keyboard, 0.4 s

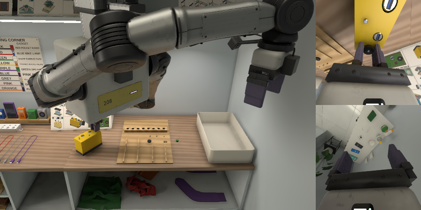R 246 220 484, 0 100 0, 69 0 72, 94. L -379 825 1227, 0 100 0, -79 0 61, 25. Base. Camera 944, 1 47 88, 100 -2 0

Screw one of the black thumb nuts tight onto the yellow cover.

L> e4 x25
